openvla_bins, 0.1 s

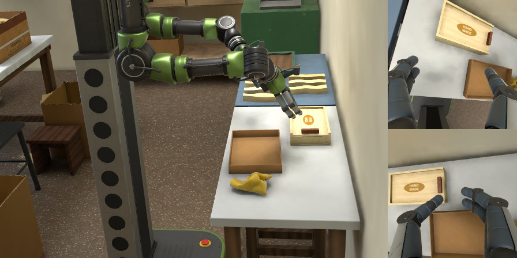R 311 -63 1699, 58 72 38, -9 52 -85, 33, tips 0 -25 145, 12 24 146, -12 25 146. L 234 -159 1919, 53 84 11, -3 14 -99, 121, tips 0 70 146, 12 -69 147, -12 -69 147. Base. Camera 826, -7 -91 -42

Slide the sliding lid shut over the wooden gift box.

128 128 128 128 128 128 66 128 128 128 128 128 128 128 128 128 128 128 128 128 128 128 246 128 128 128 128 128 128 128 128 128 128 128 128
